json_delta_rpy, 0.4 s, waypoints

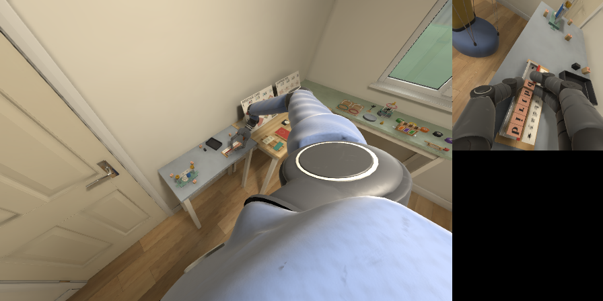R 652 -658 44, 3 75 -66, 91 25 33, 12, tips 0 -19 176, 15 13 176, -15 19 177. Base. Head -43 49. Camera 113 -65 934, 48 -45 -76, -68 -73 0

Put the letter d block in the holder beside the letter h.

{"arm": {"position": {"x": -1.6, "y": -1.8, "z": 0.2}, "rotation": {"roll": -0.2, "pitch": -2.3, "yaw": -0.2}, "grip": 0.00, "thumb": {"thumb_x": 0.0, "thumb_y": 3.7, "thumb_z": -1.2}, "index": {"index_x": 0.0, "index_y": 0.0, "index_z": -0.1}, "middle": {"middle_x": 0.0, "middle_y": -5.8, "middle_z": -1.7}}, "head": {"pan": 0.1, "tilt": 0.0}}
